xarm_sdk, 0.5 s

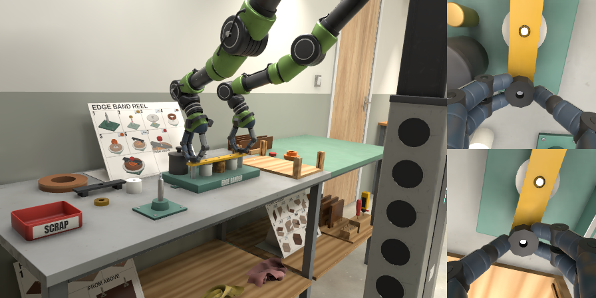R 554 -143 106, 1 1 -100, 93 36 1, 20, tips 0 -19 144, 12 18 146, -12 18 146. L 554 118 107, 1 1 -100, -100 2 -1, 20, tips 0 19 144, 12 -18 145, -12 -19 146. Base. Camera -314 972 380, 64 -74 -19, -75 -66 5
right.set_servo_cartesian([554.3, -142.6, 106.1, 179.4, -0.4, 111.0])
right.set_gripper_position(132)
right.move_thumb(0.0, -18.5, 143.6)
right.move_index(11.5, 18.2, 145.5)
right.move_middle(-11.5, 18.3, 145.6)
left.set_servo_cartesian([554.0, 117.9, 106.9, -179.4, 0.4, -91.0])
left.set_gripper_position(138)
left.move_thumb(0.0, 19.3, 144.0)
left.move_index(11.5, -17.5, 145.4)
left.move_middle(-11.5, -19.0, 145.8)
base.move(0.0, 0.0, 0.0)

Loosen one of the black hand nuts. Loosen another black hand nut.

right.set_servo_cartesian([554.8, -142.8, 107.2, 179.9, -0.2, 190.2])
right.set_gripper_position(34)
right.move_thumb(0.0, 10.7, 128.1)
right.move_index(11.5, -5.6, 134.9)
right.move_middle(-11.5, -5.5, 134.9)
left.set_servo_cartesian([555.1, 116.8, 108.1, -179.9, -0.1, -11.7])
left.set_gripper_position(40)
left.move_thumb(0.0, -10.9, 128.1)
left.move_index(11.5, 4.8, 135.8)
left.move_middle(-11.5, 6.7, 134.9)
base.move(0.2, 0.0, 0.0)
